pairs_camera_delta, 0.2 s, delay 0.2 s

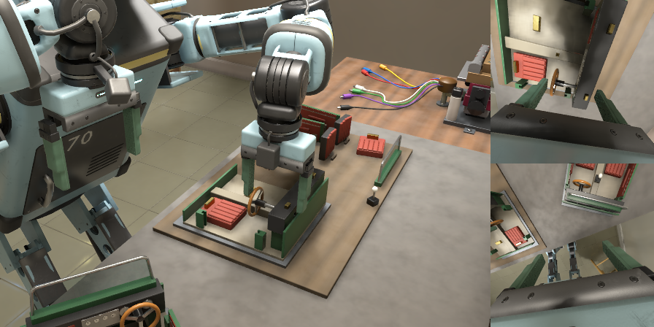R -199 -3 724, -2 86 51, -62 39 -68, 110. L 50 55 901, -2 86 51, 87 27 -41, 90. Base. Camera 609, 2 -86 -51

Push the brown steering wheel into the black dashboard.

L: position x=+1 y=+13 z=+8 grip=-21
